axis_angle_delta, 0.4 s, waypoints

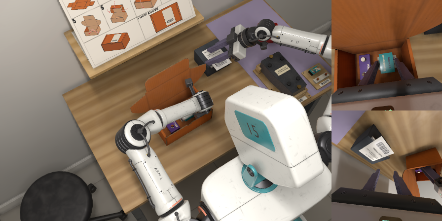R 603 -207 149, 45 54 -71, -77 64 0, 50. L 496 -26 36, 41 1 -91, 3 -100 0, 62. Base. Camera -84 313 1341, 43 -18 -89, -51 -86 -7

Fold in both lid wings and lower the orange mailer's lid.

right position: 0.0 0.0 0.0; rotation: 0.03 0.05 -1.00 0.2
left position: -0.4 0.1 6.9; rotation: -0.16 -0.06 0.99 0.2
